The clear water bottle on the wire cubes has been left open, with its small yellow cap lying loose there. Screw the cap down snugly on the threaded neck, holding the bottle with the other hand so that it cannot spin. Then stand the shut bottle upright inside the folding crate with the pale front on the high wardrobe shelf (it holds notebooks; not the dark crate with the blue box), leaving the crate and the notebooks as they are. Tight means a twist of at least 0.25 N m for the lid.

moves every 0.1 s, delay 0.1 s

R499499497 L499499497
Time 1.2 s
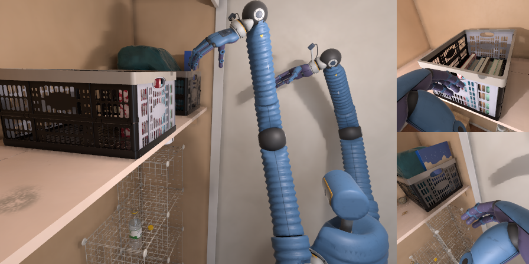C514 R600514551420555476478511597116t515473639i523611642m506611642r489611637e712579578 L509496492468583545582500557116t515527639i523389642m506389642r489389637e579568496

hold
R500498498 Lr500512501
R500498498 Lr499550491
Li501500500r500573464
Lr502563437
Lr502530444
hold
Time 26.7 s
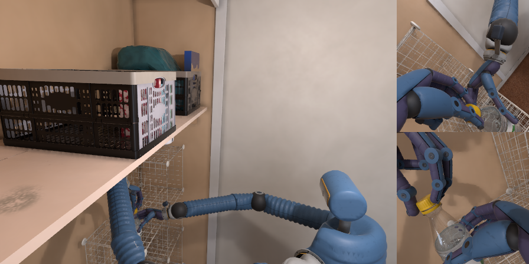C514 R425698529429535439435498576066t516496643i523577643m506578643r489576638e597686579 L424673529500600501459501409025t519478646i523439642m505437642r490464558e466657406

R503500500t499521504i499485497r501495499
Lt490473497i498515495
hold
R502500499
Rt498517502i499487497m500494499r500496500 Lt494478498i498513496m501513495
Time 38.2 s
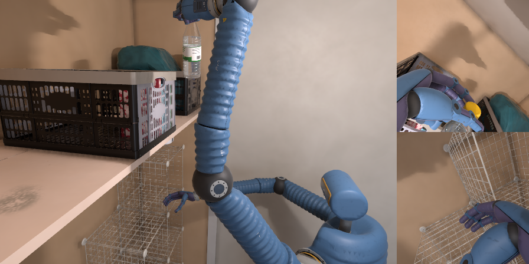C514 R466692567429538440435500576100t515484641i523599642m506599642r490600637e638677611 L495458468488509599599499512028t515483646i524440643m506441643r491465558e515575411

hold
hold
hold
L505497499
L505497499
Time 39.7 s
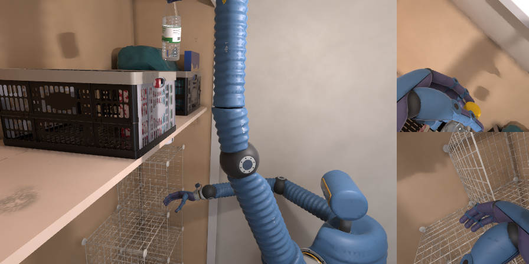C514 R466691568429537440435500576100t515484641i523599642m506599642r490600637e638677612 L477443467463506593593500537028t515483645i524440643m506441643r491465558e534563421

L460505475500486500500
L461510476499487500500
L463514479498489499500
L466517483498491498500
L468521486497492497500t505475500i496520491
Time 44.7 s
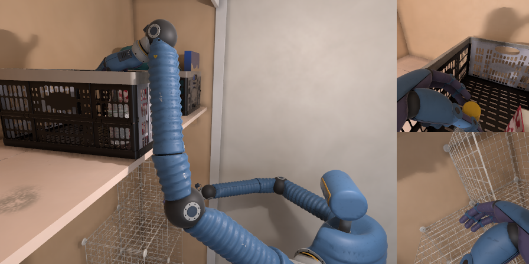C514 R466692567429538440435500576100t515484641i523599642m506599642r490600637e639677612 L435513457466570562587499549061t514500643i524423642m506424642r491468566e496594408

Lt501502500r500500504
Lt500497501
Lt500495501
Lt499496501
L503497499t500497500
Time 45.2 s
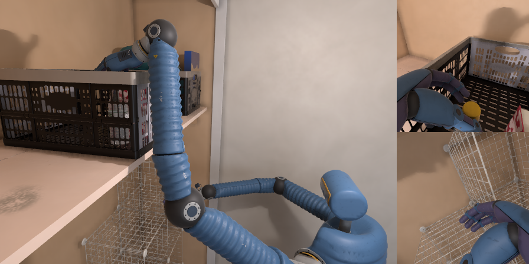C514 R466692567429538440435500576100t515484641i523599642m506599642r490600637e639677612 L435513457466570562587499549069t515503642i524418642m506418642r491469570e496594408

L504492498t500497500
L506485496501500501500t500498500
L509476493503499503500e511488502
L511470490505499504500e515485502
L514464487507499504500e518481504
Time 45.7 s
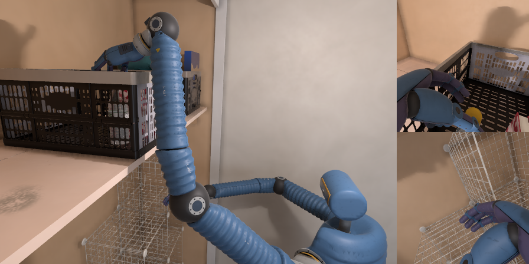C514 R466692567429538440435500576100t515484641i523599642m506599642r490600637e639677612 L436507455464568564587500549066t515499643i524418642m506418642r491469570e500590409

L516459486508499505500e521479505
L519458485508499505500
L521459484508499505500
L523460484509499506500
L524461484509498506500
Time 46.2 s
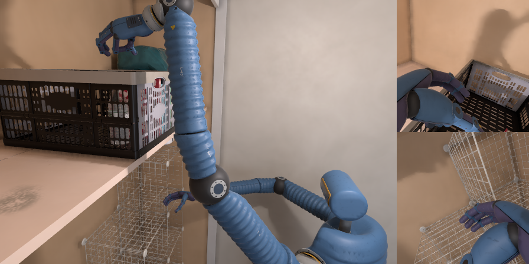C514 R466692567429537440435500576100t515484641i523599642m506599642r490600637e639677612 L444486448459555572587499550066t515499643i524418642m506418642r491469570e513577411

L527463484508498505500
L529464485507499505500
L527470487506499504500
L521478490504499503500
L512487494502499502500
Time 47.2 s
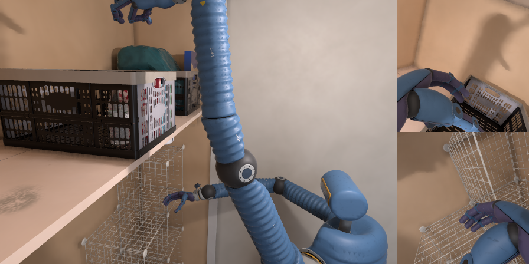C514 R466692567429538440435500576100t515484641i523599642m506599642r490600637e638677611 L457467440453541578585500552066t515499643i524418642m506418642r491469570e532565412

hold
L505497499
hold
hold
hold
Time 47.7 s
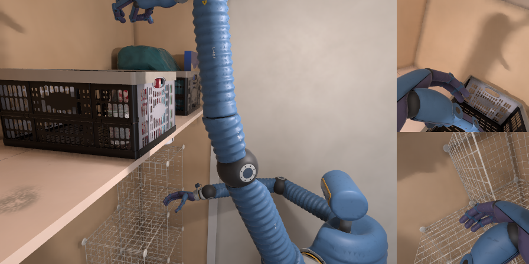C514 R466691567429537440435500576100t515484641i523599642m506599642r490600637e638677612 L458466440453541578586500552066t515499643i524418642m506418642r491469570e532565412

hold
hold
hold
hold
hold
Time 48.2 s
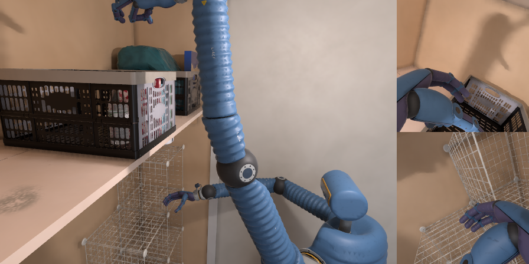C514 R466692567429538440435500576100t515484641i523599642m506599642r490600637e638677612 L458466440453541578586500552066t515499643i524418642m506418642r491469570e532565412

hold
hold
hold
hold
hold
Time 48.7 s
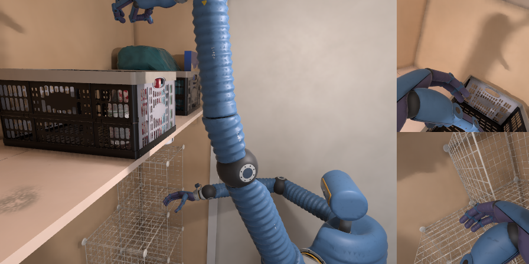C514 R466692567429538440435500576100t515484641i523599642m506599642r490600637e638677612 L458466440453541578586500552066t515499643i524418642m506418642r491469570e532565412

done
